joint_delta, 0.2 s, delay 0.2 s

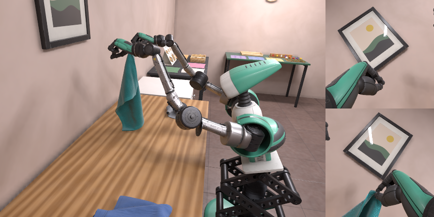R joints 122 18 -42 59 41 -59 20, 753 -119 1324, 75 17 -64, 63 13 77, 0, tips 15 38 124, 17 50 125, 7 45 63, -10 43 56, -22 41 51. L joints 120 16 -36 57 38 -61 14, 759 134 1321, 74 -15 -65, -64 14 -76, 0, tips 9 -42 124, 20 -48 125, 6 -43 74, -10 -41 66, -22 -40 59. Torso joints 123. Base. Camera 298 1209 1540, 18 -90 -39, -98 -21 3

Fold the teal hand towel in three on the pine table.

Rt505537480i508464477m500500500r500500500l501499501 L500500500500500500500528t501530504i503464504m499491529r500500500l500500500 B500500500
